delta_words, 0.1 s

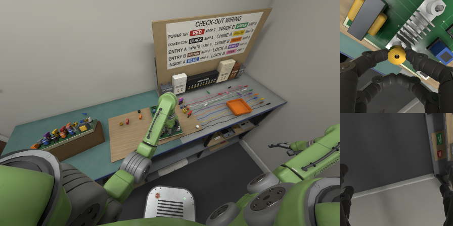R 564 583 162, 0 100 0, -12 0 99, 126, tips 18 -74 147, 18 74 147, -18 74 147, -18 -74 147. L 10 631 355, 7 100 -5, 56 0 83, 18, tips 19 18 147, 18 -17 147, -18 -6 143, -18 6 143. Base. Camera 709, 0 79 62, 100 0 0

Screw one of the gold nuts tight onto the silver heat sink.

R right 0m500500500 L left 6 near 6 cw 28 close 15t500485494i500520491m500507497r500493497 B500500500
